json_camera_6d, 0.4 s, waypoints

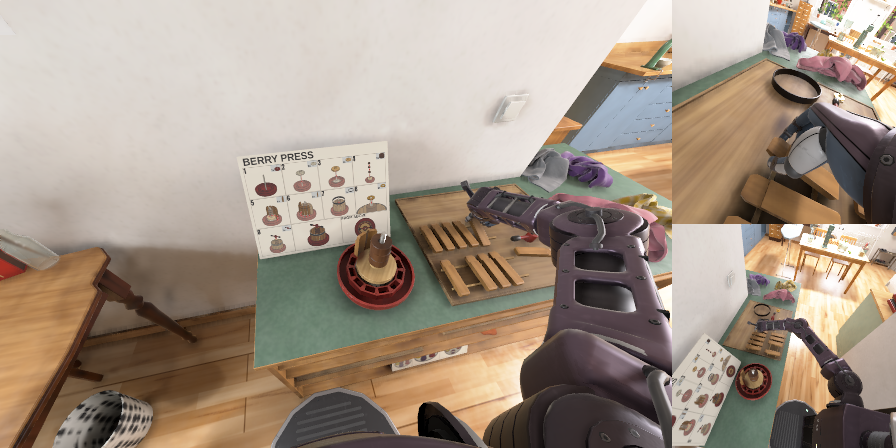R 458 -17 746, -6 36 93, 98 -14 12, 13, tips 13 21 104, 13 56 105, 5 37 60, -8 34 53, -18 33 48. Base. Camera 1379, 0 -68 -74
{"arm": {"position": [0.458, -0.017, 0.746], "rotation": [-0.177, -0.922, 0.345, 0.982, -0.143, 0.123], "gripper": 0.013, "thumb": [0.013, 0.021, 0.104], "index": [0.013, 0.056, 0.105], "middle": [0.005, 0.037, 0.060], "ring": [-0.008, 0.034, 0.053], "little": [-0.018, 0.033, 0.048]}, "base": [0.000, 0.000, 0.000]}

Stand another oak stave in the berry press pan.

{"arm": {"position": [0.467, -0.062, 0.624], "rotation": [-0.517, -0.674, 0.528, 0.855, -0.383, 0.349], "gripper": 0.000, "thumb": [0.013, 0.024, 0.105], "index": [0.014, 0.054, 0.105], "middle": [0.005, 0.037, 0.060], "ring": [-0.008, 0.034, 0.054], "little": [-0.017, 0.033, 0.048]}, "base": [0.000, 0.000, 0.000]}
